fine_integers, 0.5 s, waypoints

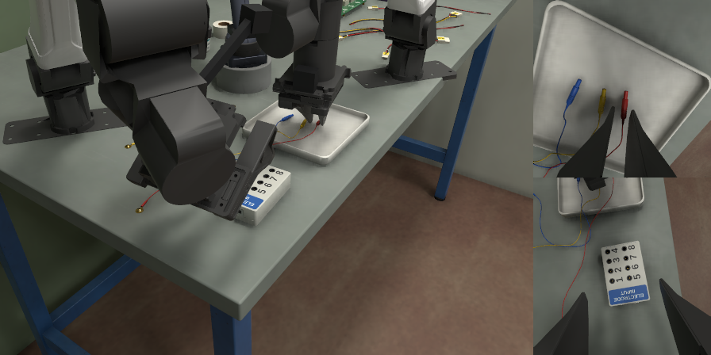R 349 -110 948, -35 41 -84, 75 66 1, 75. L 200 57 875, 0 -1 -100, 64 77 -1, 17. Camera 792 -233 1245, -76 27 -60, 33 95 1
34879,-11019,94843,-10639,-23764,-3258,7452,20000,5682,87525,-10639,-29551,97,1657

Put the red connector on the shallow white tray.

34880,-11020,94839,-10644,-23727,-3274,7452,20084,5545,95055,-10663,-29604,139,3919
